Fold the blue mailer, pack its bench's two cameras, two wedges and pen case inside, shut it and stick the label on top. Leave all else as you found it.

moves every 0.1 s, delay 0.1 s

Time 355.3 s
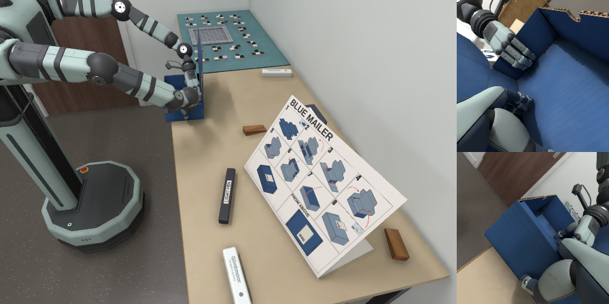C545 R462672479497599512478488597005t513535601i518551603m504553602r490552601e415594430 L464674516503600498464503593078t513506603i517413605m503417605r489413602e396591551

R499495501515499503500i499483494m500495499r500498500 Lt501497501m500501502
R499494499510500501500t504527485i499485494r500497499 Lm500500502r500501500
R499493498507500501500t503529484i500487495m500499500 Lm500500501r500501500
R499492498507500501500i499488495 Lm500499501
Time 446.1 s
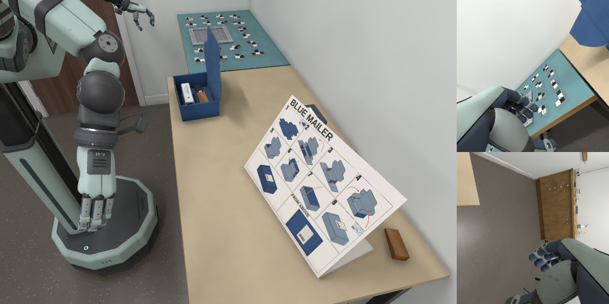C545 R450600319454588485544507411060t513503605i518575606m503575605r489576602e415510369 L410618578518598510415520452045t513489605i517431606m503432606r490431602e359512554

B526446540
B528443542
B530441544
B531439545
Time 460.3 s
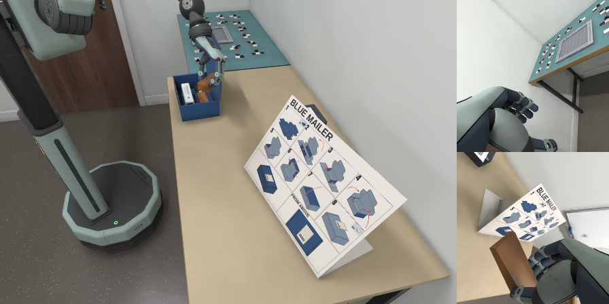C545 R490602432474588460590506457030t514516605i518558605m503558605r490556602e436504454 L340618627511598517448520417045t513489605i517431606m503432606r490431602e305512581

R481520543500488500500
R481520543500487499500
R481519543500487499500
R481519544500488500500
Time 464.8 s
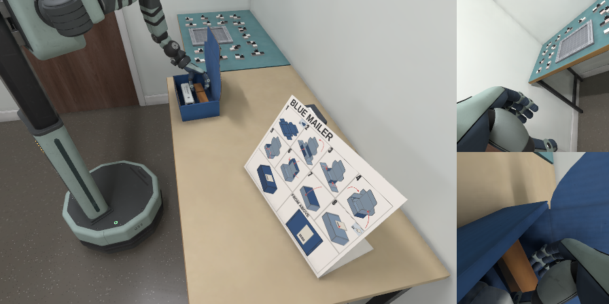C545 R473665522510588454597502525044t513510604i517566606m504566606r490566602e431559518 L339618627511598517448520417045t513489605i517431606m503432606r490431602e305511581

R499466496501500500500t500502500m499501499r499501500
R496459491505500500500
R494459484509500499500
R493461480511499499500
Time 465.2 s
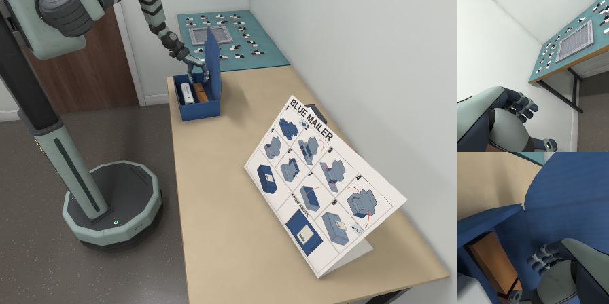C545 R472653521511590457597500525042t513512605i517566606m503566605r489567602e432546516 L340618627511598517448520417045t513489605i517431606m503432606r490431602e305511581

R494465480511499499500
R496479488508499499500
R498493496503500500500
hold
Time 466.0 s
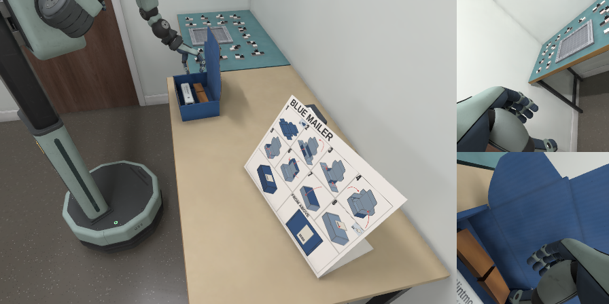C545 R469639515513595471596495526042t513512605i517566606m503567605r489567602e433530507 L340618627511598517447520417045t513489605i517431606m503432606r490431602e305512581

B498502468
B497503456
B496504445
B496504437
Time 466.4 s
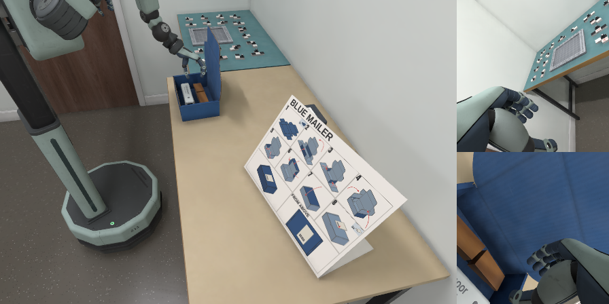C545 R471639503510595470598495517042t513512605i517566606m503567605r489567602e434530499 L352618626513598516440520422045t513489605i517431606m503432606r490431602e313511584

B496505431
B496505428
B496505427
B496505428
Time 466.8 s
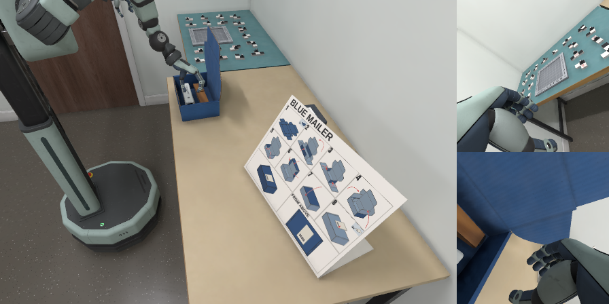C545 R470639476504595469600495497042t513512605i517566606m503567605r489567602e433530480 L379618622516598513425520437045t513489605i517431606m503432606r490431602e333511588

B496504432
B496504439
B497503449
B498503460
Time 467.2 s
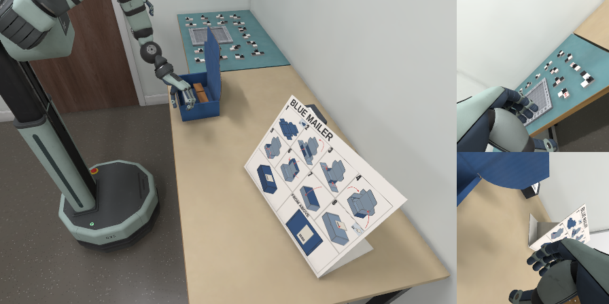C545 R464639450497595469597495476042t513512605i517566606m503567605r489567602e429530461 L405618611518598510414520453045t513489605i517431606m503432606r490431602e353511588

B498502472
B499501485
hold
hold
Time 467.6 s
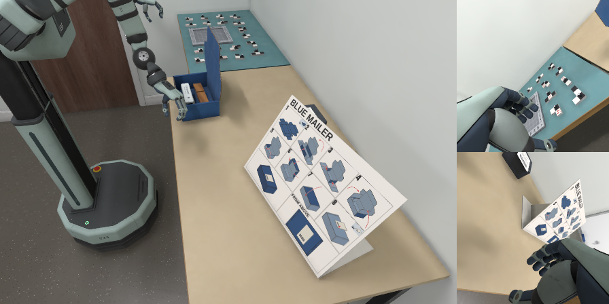C545 R459639439494595469594495467042t513512605i517566606m503567605r489567602e425530454 L416618605519598508410520461045t513489605i517431606m503432606r490431602e362512587

hold
hold
R502497503501492501500t500498500i500502500m500502501r500502500 L505499491501506500500t500502500i500499500m500498500r500498500e511500496
R504494507502485501500t500495500i500506500m500505501r500506500 L511499484502512501500t500505500i500495500m500494500r500495500e519500492
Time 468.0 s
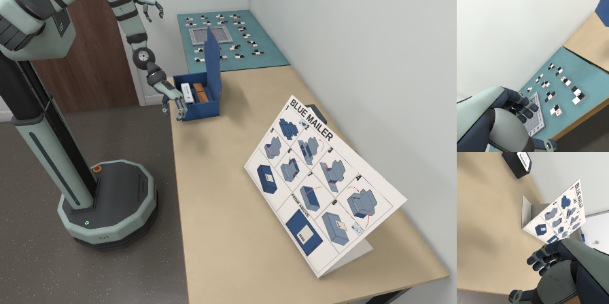C545 R460639440495595469595495469042t513512605i517566606m503567605r489567602e425530454 L416618605519598508410521462045t513490605i517431606m503432606r490431602e361512587

R505493508502482501500t500492500i500509500m500508500r500509500 L513499482502513502500t500509500i500492500m500491500r500491500e517501492
R506493508502482502500t500489500i500511500m500510500r500510500 L513499482501513502500t500511500i500489500m500489500r500489500e511502495
R505493508503482502500t500488500i500511500m500511500r500511500 L513500482501514501500t500512500i500489500m500489500r500489500e509502497
R505493508503482502500t500488500i500511500m500512500r500511500 L513499483502514501500t500511499i500489499m500489500r500489500e510502497
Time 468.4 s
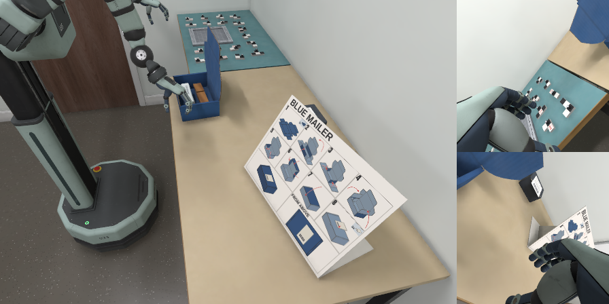C545 R463636444502596472600498499065t513501605i517579606m503578606r489579602e424524446 L423618596518598506403519485069t512501605i517419606m503420606r490419603e369512584

R505493508502482502500t500491499i500508499m500510500r500510500 L513499482502514501500
R505493508502481502500i500505499 L513499482501514501500t500504499
R505493508503481502500 L513500482501513502500
R505493508503482502500 L513500482502513502500
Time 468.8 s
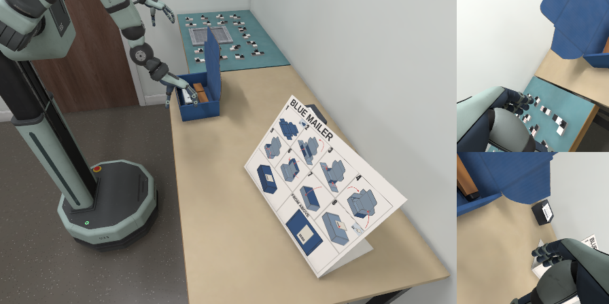C545 R465633448506597475597500523081t513492604i517587605m503587606r489588603e423520439 L428619590517598505402517503081t512508604i517413605m503413606r490412603e371512583

R505493508502482502500t500499500 L513499482502514501500
R505493509502481502500 L513499482501514501500
R505493509502481501500 L513499483501513501500
R506492508503482501500 L513500483502513501500
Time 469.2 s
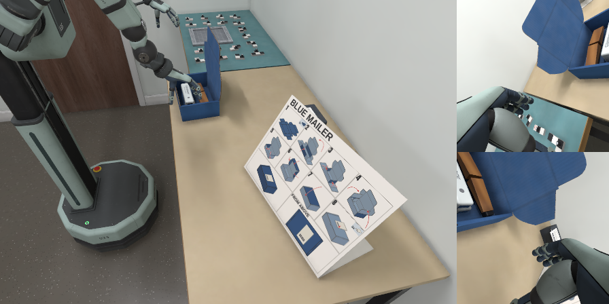C545 R468630452510598480587501549081t513491604i517588605m503588606r489588602e421518428 L434619582516599504404514524081t512509604i517413605m503413606r490412603e376513580

R505493508503482502500 L513500483502514501500
R505493508502482502500 L513499483501514502500
R506493509502482502500 L513499483501513502500e509505497
R506492509502482502500 L513499483502513501500e508505498
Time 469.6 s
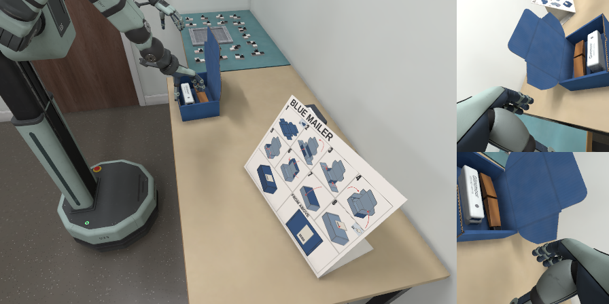C545 R471627456512598487570501571081t513491604i517588605m503588606r489588602e420519421 L440619575514599503411511544081t512509604i517413605m503413606r490412603e381514577

R505493509502482502500 L512500483502513501500e511506495
R505493508503482501500 L512500483501514501500e514506492
R505493508503482501500 L513499483501514501500e515507492
R505493508502482502500 L514499483502513501500e514507492
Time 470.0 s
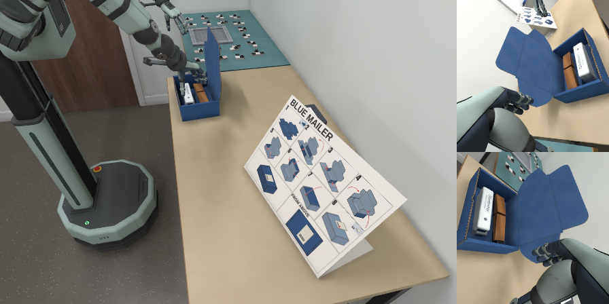C545 R474624461513599494548499588081t513491604i517588605m503588606r489588602e421521418 L446619567513599502422508562081t512509604i517413605m503413606r490412603e386516575

R506492509502482502500 L513500483502513502500
R506492509502482502500 L513500483501513502500
R505492510502482502500 L513499483501514501500
R504493509502483501500 L511499484501513501500
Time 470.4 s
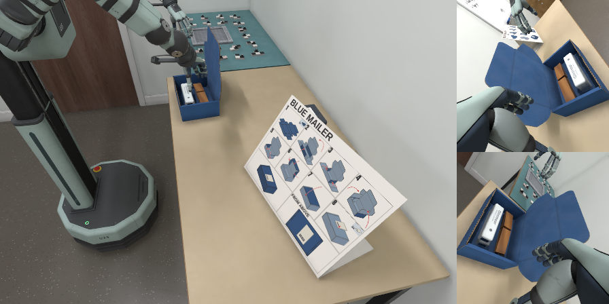C545 R477621465511599500522498598081t513491604i517588605m503588606r489588602e423524418 L453619560510599503436505577081t512509604i517413605m503413606r490412603e391519571

R502495505502489501500 L507499490501508500500
R500498501
hold
hold
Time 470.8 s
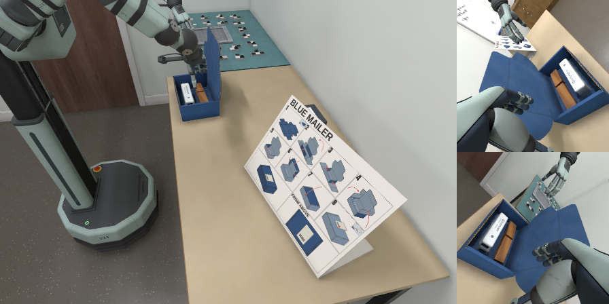C545 R479619467510599503509496600081t513491604i517588605m503588606r489588602e425527418 L456619556510599503444504583081t512509604i517413605m503413606r490412603e395521569

hold
hold
R503499505499493498500 L505498496502506499500
R506497510498487496500 L510497492503513498500
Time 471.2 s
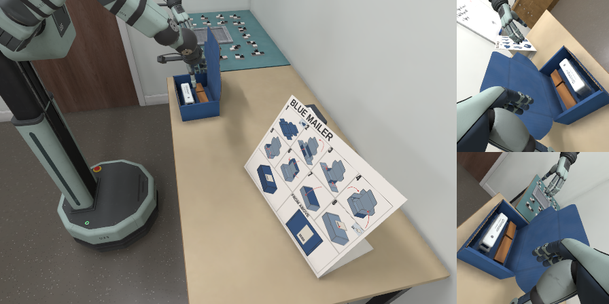C545 R479619467510599503508496600081t513491604i517588605m503588606r489588602e425527418 L456619556511599503445503583081t512509604i517413605m503413606r490412603e394521569

R507496512498484495500 L512497491504516497500
R506496512498484496500 L512496491504516497500
R505496512498484496500 L511495491504516497500
R506495511498484495500 L510495491504516497500
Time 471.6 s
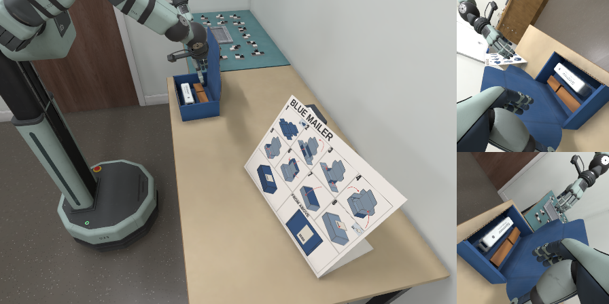C545 R482618472516599503484500599081t513491604i517588605m503588606r489588602e428529424 L462618552516599506466500594081t512509604i517413605m503413606r490412603e398524566

R506496511499484496500 L510496492503516497500
R506497510499484496500 L510497492503516497500
R506498510498484496500 L510498493504515497500
R507498511498484496500 L511498494504515497500
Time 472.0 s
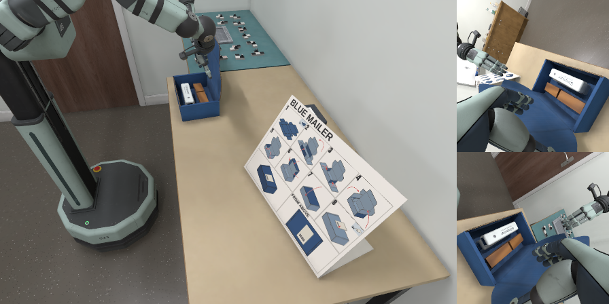C545 R486617477522597505460504592081t513491604i517588605m503588606r489588602e430534429 L467616549522597506490496599081t512509604i517413605m503413606r490412603e402528563

R511499515497484497500 L516500492504516499500
R514500519496484498500 L522501490504516501500
R516502519496485499500 L524503492504515501500
R515504517497486499500 L521504494503514501500
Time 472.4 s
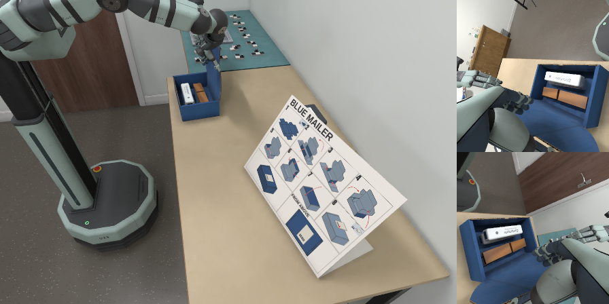C545 R492617484524597506439510579081t513491604i517588605m503588606r489588602e434544436 L476617545524597507514490598081t512509604i517413605m503413606r490412603e408538562

R507511511498491499500e504543521 L512511497502509500500
R499519503e500527511 L502520500
R496523499500499499500e499521506 L496524498
R496525498t500501501i500497501e499524506 L496524498t500496501i500501501
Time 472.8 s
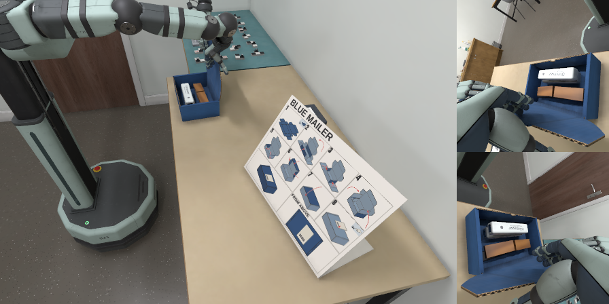C545 R496624488524597506431512572081t513491604i517588605m503588606r489588602e436561444 L481624545524597506525488596081t512509604i517413605m503413606r490412603e412554562

R496517499501502500500t500504501i500494501m501496500r500496500 L497517498500499500500t500493501i500504501m500503500r500503500
R497506499501503500500t500505501 L497507499500497500500t500493501i500505501m500504500r500504500
R496500499500504500500t500502501i500496500m500496500r500496500 L496500499499496499500t500497500i500505500
R494499499501504500500i500497499m500496499r500496500 L495498498499496499500t501502500i500504500m500504500r500504500
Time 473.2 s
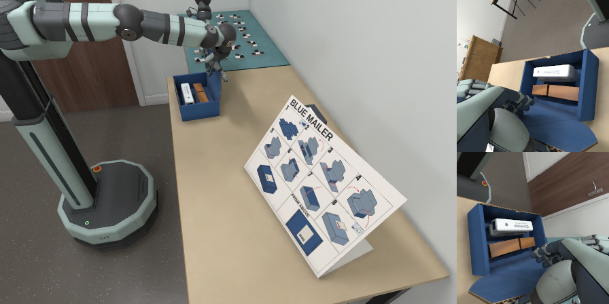C545 R496630487524597506433512573076t512494604i517582606m504584605r489585602e436565444 L480630544524597507523488597074t512503605i517417606m503416606r490415602e412558561

R494498499501504500500i500497500m500496500r500496500 L495499498499496500500i500503500m500504500r500504500
R494499499501504500500i500496500m500495500r500496500 L496499498499496500500t501502500i500504500m500504500
R495500500501504500500t501501500i500495500m500495500r500496500 L497499498499496500500m500504500r499504500
R495500500501503500500m500495500r500496500 L497499498499496500500m500504499r499505500
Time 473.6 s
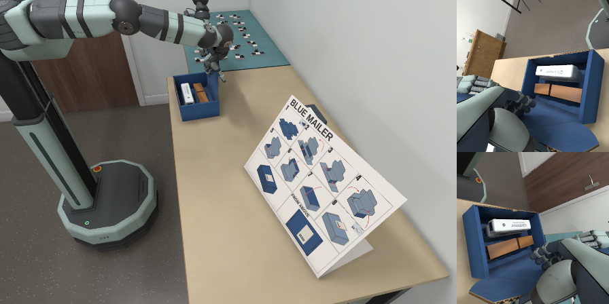C545 R494630487524597506438511578073t512493604i517577606m503579605r489580602e436560442 L479630544524597506517489598073t512506604i517422606m503420606r490417602e412554561

R495499500501503500500i500496500m500495500r500496500 L497499498499496499500i500503499m500504499
R496499499501504500500i500495500m500495500r500496500 L497499498499496499500i500503500m500505500r499505500
R496499499501504500500i500495500m500495500r500496500 L497499498499496500500i500504500m500505501r499505500
R496500499501504500500i500495500m500495500r500496500 L497499499499496500500i500506500m500505500r499505500
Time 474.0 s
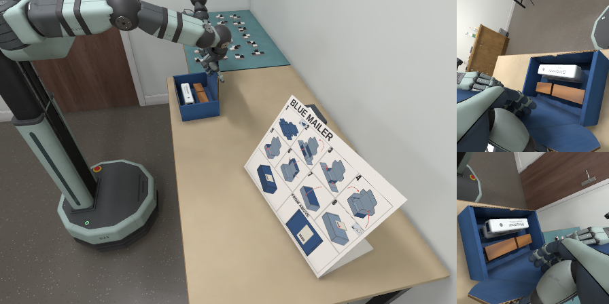C545 R493630488524597506442509581067t511493604i517572605m504573605r489576602e436557441 L479630543524597507512490599069t511507604i517426605m503425605r491419602e412551561

R495500500501504500500i500495500m500495500r500495500 L497499499499496499500i500504500m500505500r499506500
R495499500501504500500i500495500m500495500 L496499498499495499500i500504500m500505500
R496500500501504500500i500495500m500495500r500495500 L496499498499495499500i500505500m500505500
R496500500501504500500i500495500m500495500r500495500 L497499498498496499500m500505500r498506501
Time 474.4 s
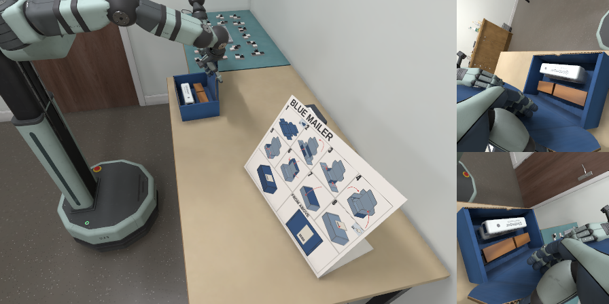C545 R492630488524597506446508584061t511493604i517566605m504567605r490572602e436554440 L478630542524597507506491599064t511508604i517431605m503431605r492420602e411548560

R496499500501504500500t502501501i500495500m500495500 L497499497498496500500i500505500m500505500
R496500500501504500500i500495500m500495500r500495500 L497499497499496500500i500505500m500505500
R496500500501504499500i500495500m500495500 L498499497499496499500i500505500m500505500r498505500
R495500500501504499500i500495500m500495500r500495500 L497499497499495499500i501505500m500505500
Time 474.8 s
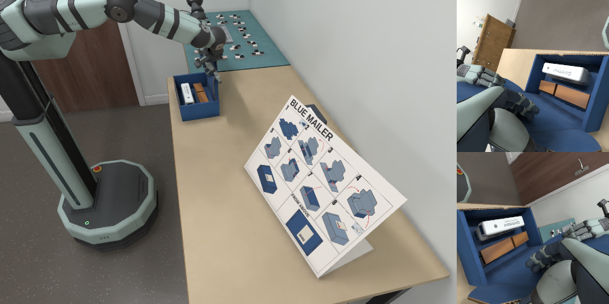C545 R491630488524597506451507587058t510490603i517560605m504561605r490570603e436551439 L477630542524597507502493600058t510508604i517438605m503437605r492422602e411545559

R495500501502503500500t502500500i500495500m500495500 L497499497499495499500i501505500m500505500
R496500501502503500500i500495500m500495500r499495499 L497499498499496499500i500505500m500505500r498505500
R496500501501504500500i500495500m500495500r499495499 L498499498499496499500i500505500m500505500
R496499500501504500500i500494500m500495500r499495500 L498499497499496499500i500505500m500505500r498505500
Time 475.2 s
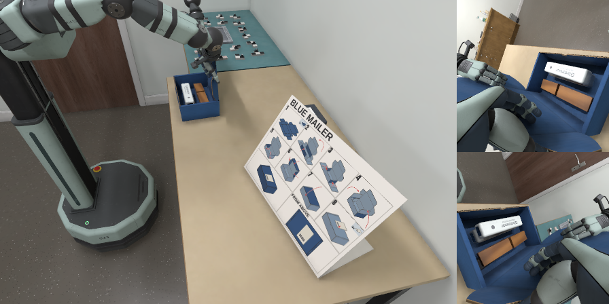C545 R490630488525597507455506589054t510489603i517554605m504555605r490566602e435548438 L476630541524597507496494600052t510508604i518444605m503444605r492423602e410543559

R496499501501504500500i500494500m500495500r500495500 L497499496499496499500i500505500m500505500
R495499503i500494500m500495500r500495500 L496499494499497499500i500505500m500505500r498505500
R493500505i500494500m500495500r500494500 L496499492i500505500m500505500r498505500
R492499507501501499500i500494500m500495500r499494500 L497500490i500506500m500505500r498505500
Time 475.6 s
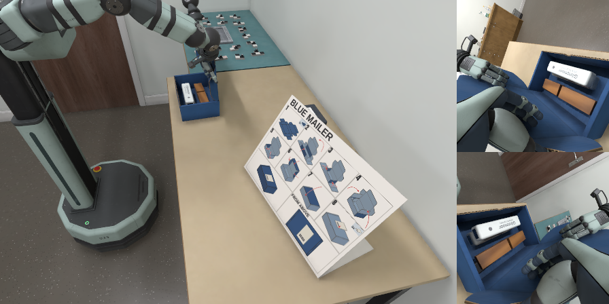C545 R488630489524597506458505591049t511487602i517547606m504549605r490562602e435546438 L475630539525597507492495600047t511509603i518449606m503450605r491427602e410541558

R494499506m500495500r499494500 L498500492i500506500m500506500r499505500
Rt501506502r500494500 Li500506500m500506500r499505500
Rt501521504i500493497m500498498r500492500 Lt500492502i500504499m500501499r500506500
Rt501536504i499487493m500495496r500490500 L499500497t500476503i499509495m500503497r500508500
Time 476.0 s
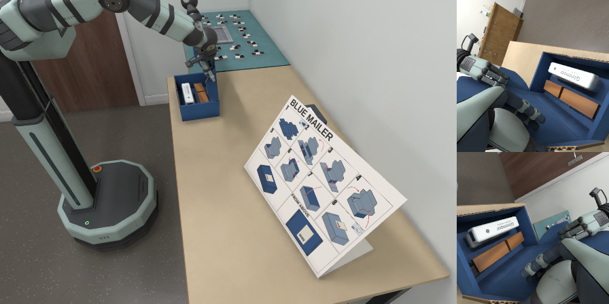C545 R487630491525597507459504591043t512487602i517541605m504544605r489555603e434545438 L475630537525597507492495600041t513510603i518456606m503456606r490433602e410540556

Rt502548499i498482489m500492494r500489499 Lt501461501i498515491m501506495r500510500
Rt502540497i499488492r500489499 Lt502456497i499515490m501508495r500511500
Rt502528493i499494496m501495498r500491499 L499500498t502466495i499509494r500512500
Rt503533485i499492495m501491499r500495500 L499500498500500500500t502470488i499509496m500510498r500512500
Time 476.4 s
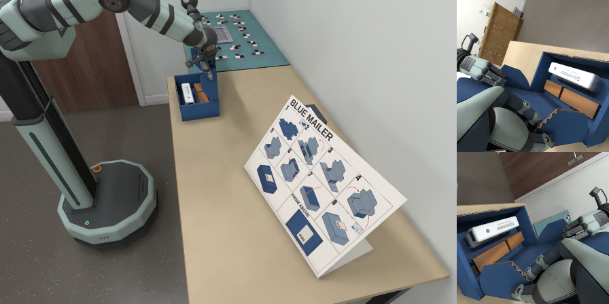C545 R487630491525597507459505591002t514517606i516527598m504536600r489542602e434545438 L475630537525597507492495600002t514481606i516471597m504462600r490444602e410540556

Rt503533485i498491494 Lt502470486i498510496m500509499r499512500
Ri498489492 Li498512494r499513499
Rt502530487i498488491 L499500498t503470487i498513492r499511499
Lt504468487m500501500r500508499
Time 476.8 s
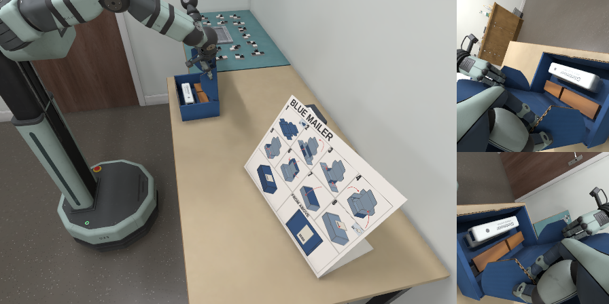C545 R487630491526596507459505591000t513519604i516528599m504529600r489540603e434545438 L475630537525597507492495600000t512482604i516471599m504471600r489452605e410540556

Lt505467486
Rm500499500 Lm500499501
Lm500501499
L499500500
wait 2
R491503500502500494500t503531488i498488491 L493503498501499494500
R484506498503500489500 L486506496503499488500i498511491m501500500r500506498
